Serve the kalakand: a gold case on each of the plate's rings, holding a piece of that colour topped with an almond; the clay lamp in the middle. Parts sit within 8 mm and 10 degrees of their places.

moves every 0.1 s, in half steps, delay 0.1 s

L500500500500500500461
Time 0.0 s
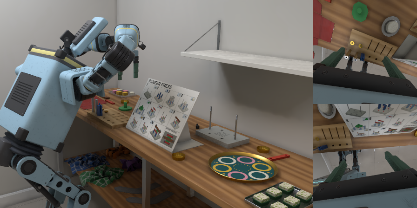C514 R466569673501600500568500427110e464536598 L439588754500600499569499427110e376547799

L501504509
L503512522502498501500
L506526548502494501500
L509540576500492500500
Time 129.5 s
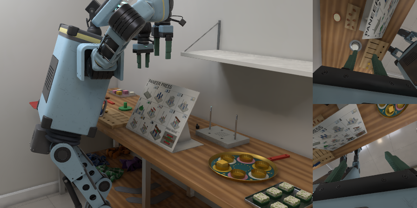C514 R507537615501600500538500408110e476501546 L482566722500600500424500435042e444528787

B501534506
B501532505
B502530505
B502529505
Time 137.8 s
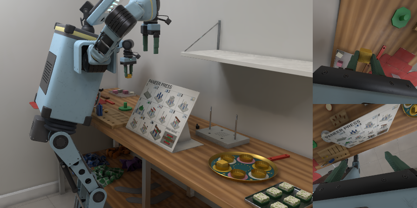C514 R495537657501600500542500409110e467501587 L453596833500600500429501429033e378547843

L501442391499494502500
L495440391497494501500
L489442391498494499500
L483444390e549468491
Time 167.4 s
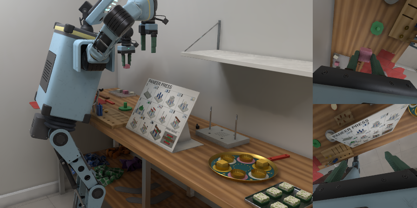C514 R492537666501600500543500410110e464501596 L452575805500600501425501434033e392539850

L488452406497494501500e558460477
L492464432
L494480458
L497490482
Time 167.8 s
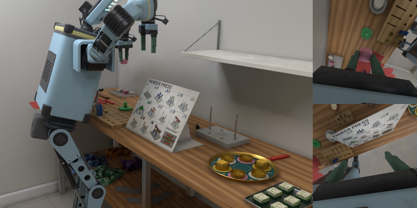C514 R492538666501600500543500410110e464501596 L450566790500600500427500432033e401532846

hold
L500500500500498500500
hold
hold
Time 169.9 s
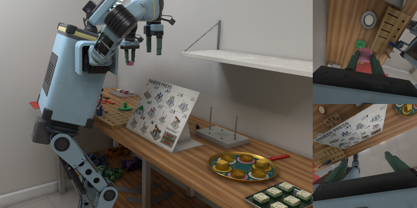C514 R500537641501600500538500408110e469501570 L464566765500600500424500435033e419532822

B500471492
B501469491
B501468490
L503500499 B500467490
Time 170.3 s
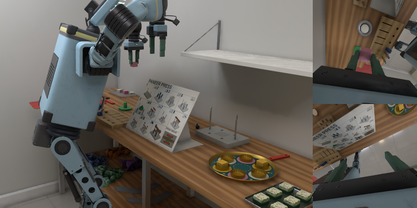C514 R504537626501600500536500407110e471501556 L471566751500600500422500437033e428532809

B500465490
B501464490
B501464490
B500463489
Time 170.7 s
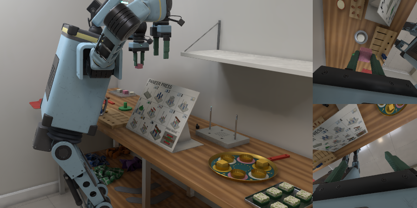C514 R508537608501600500533500406110e473501539 L479566734500600500420500439033e438532794

B500462489
B501461489
B501461489
B500461488
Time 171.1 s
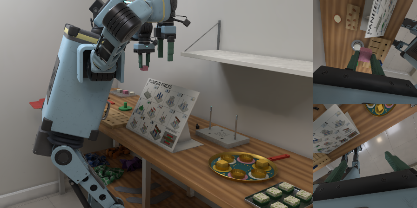C514 R512537589501600500530500404110e474501521 L487566716500600500418500442033e449532777

B500460488
B501460489
B501460489
B500460488
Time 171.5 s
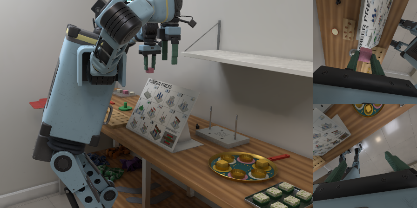C514 R515537569501600500526500403110e475501502 L495566697500600500416500445033e459532759

B500460488
B500461488
B501461489
B501461489
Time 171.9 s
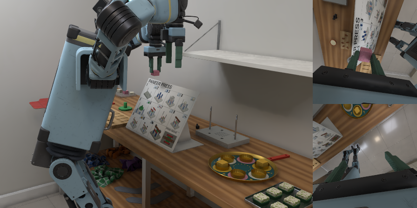C514 R517537548501600500523500403110e475501484 L502566677500600500414500448033e468532741

B501461489
B500462489
B500462489
B500463489
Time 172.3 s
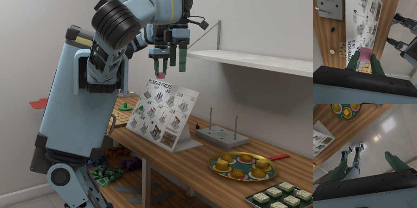C514 R520537529501600500519500402110e475501466 L509566658500600500413500451033e477532723

B501465489
B501466490
B500466491
B500467491
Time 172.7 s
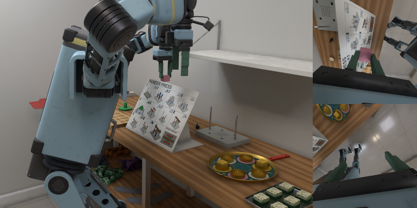C514 R521537511501600500516500401110e474501449 L514566640500600500411500454033e484532706

B501469491
B501470491
B500472491
B500473492
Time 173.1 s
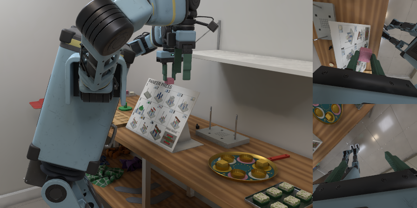C514 R521537495501600500513500401110e473501435 L518566624500600500410500456033e490532691

B500475493
B500476493
B501478493
B501479494
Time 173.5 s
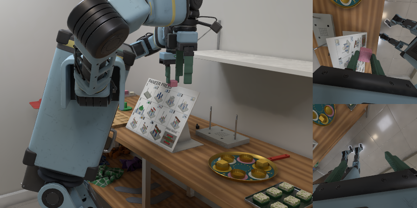C514 R521537482501600500511500401110e472501424 L521566612500600500409500458033e494532680

B500481495
B500483495
B500485496
B500487496
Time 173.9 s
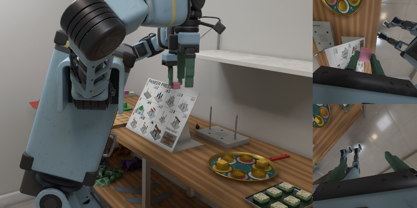C514 R521537473501600500509500400110e471501416 L523566602500600500408500460033e497532671

B501489497
B501491497
B500493498
B500495499
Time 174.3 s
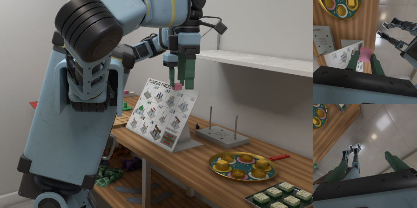C514 R521538467501600500508500400110e470501411 L524566597500600500408500461033e499532667

B500497499
hold
hold
hold
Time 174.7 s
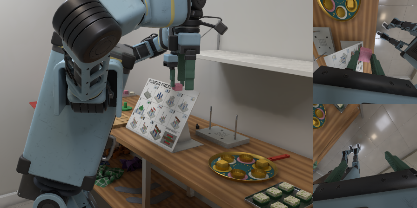C514 R521537466501600500508500400110e470501410 L524566596500600500408500461033e499532666

hold
hold
L509510492
L522522484500498500500
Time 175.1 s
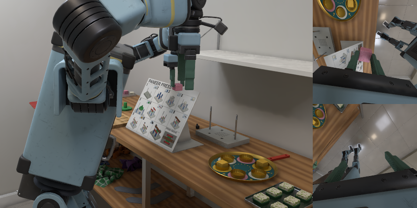C514 R521537466501600500508500400110e470501410 L525568595500600500408500461033e499532665

L541542471500496500500
L555560459500494500500
L566572450500492500500
L574576446498492499500
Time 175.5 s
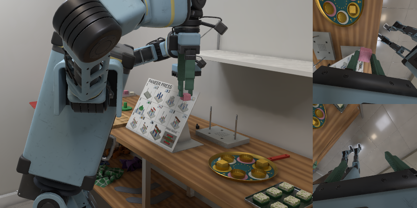C514 R521537466501600500508500400110e470501410 L536579587499600500410500457033e508538658

L577580443498492499500
L576580445501492498500e545532439
L575580444501492498500e542530436
L575578442499492497500e538536432
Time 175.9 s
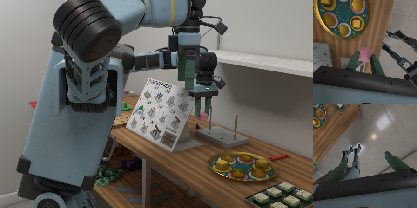C514 R521537466501600500508500400110e470501410 L553597575499600501413500451033e519545644

L575580442498492499500e534540427
L576578445498492499500
L576578445499492497500
L572584445501492498500
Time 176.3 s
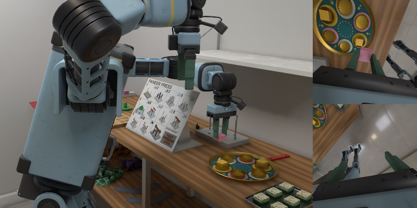C514 R521538466501600500508500400110e470501410 L571617562499600500416499446033e526555626

L566580452499494497500
L558576458499494497500
L538560472
L519538485
